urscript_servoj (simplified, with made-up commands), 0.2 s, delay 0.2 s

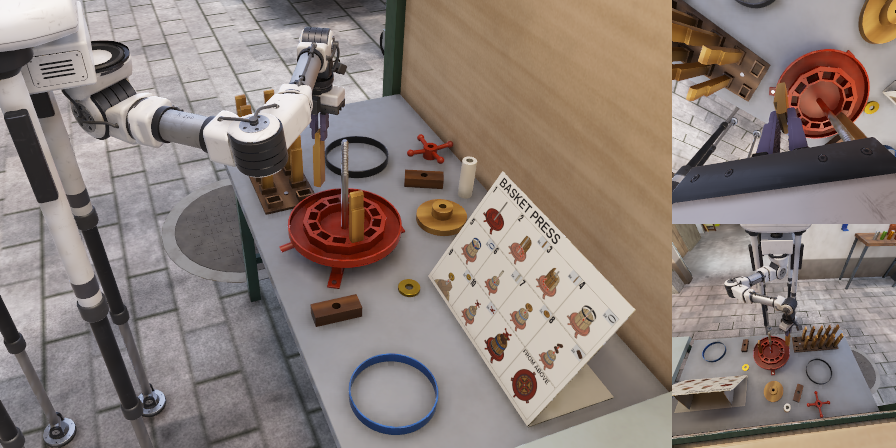R joints 54 93 -85 115 95 -93 12, 685 28 993, 0 1 -100, 75 -66 0, 11. Torso joints 690. Base. Camera 292 -1204 1798, 25 72 -64, 94 -34 -1
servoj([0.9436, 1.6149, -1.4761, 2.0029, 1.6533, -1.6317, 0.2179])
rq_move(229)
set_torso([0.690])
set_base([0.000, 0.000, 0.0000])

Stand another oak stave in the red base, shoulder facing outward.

servoj([0.9513, 1.6469, -1.4831, 1.8803, 1.6701, -1.6268, 0.8824])
rq_move(254)
